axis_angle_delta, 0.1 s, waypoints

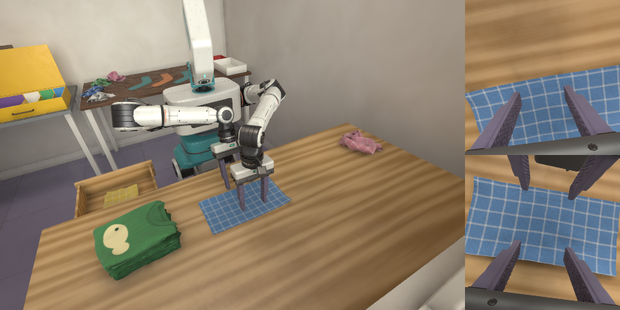R 442 -37 864, 34 -1 -94, -1 -100 1, 71. L 554 -36 860, 4 0 -100, -6 -100 0, 70. Base. Camera 1015 -308 1450, -74 33 -59, 45 89 -6

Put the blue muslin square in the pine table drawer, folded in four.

right position: 0.1 0.2 -0.2; rotation: 0.56 -0.39 -0.73 0.3
left position: 0.2 -0.3 -0.3; rotation: -0.08 -0.41 0.91 0.4
base: 0.0 0.0 0.0
